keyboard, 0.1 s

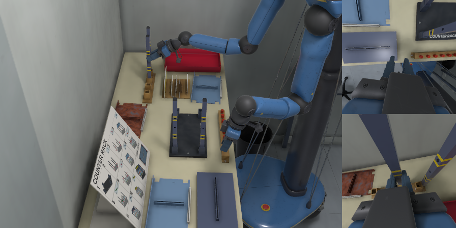R -119 1071 1801, -85 53 4, 5 0 100, 18. L 210 1064 1116, -24 97 10, 26 -3 97, 25. Base. Camera 1246, 0 63 78, 100 0 0

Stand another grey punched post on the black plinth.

R> r7 x17
